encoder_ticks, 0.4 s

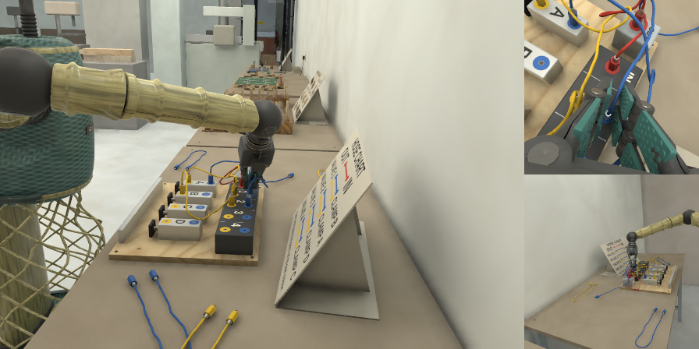R joints 117 58 55 97 -42 -68 -80, 732 -291 112, -13 55 -82, 97 22 0, 12. Torso joints 583. Base. Camera 748 -1374 501, 1 94 -33, 100 -1 3
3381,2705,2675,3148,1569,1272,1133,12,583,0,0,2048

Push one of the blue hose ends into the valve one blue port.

3357,2713,2682,3135,1603,1274,1100,7,582,0,0,2048
